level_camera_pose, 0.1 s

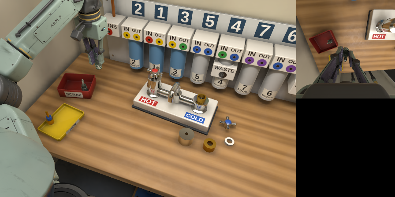R -168 491 661, 0 100 0, 90 0 -44, 15. Camera 689, 1 72 69, 100 -1 0
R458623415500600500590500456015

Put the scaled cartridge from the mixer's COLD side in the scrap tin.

R445626418500600500590500456001
